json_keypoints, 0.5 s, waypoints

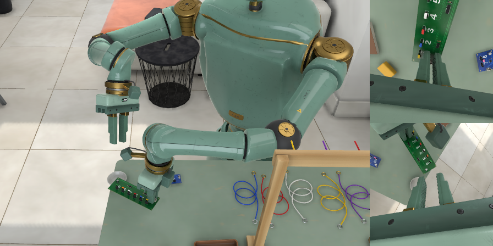R 598 -137 204, 45 26 -85, 89 -14 43, 20. L 621 -12 69, 15 -10 -98, -98 -16 -13, 7. Camera 1033 385 851, -61 -43 -67, -57 82 0
{"right": {"points": [543.5, -168.7, 306.6, 580.0, -134.5, 195.7, 616.0, -140.0, 213.2]}, "left": {"points": [603.3, -0.1, 187.2, 607.8, -14.0, 67.3, 634.2, -9.7, 70.8]}}

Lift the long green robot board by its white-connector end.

{"right": {"points": [556.0, -161.5, 281.5, 592.6, -127.2, 170.6, 628.6, -132.8, 188.2]}, "left": {"points": [586.1, -6.9, 215.5, 621.3, -37.1, 104.3, 639.4, -39.4, 112.5]}}
